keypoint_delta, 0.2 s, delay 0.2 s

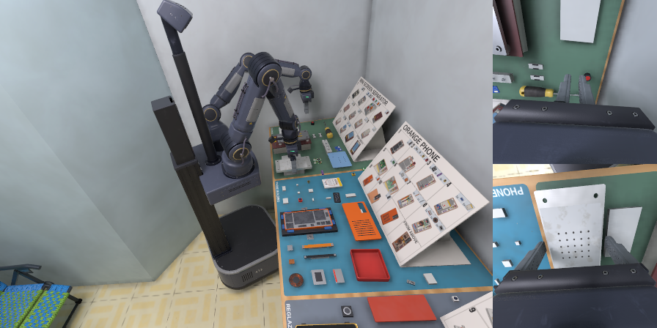R 95 722 972, 0 100 0, 3 0 100, 106. L 243 646 1367, 0 100 -1, 4 1 100, 14. Base. Camera 766, -11 57 81, 98 19 0

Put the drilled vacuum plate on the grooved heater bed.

R500500500 L511498520501500500501501500 B500500500
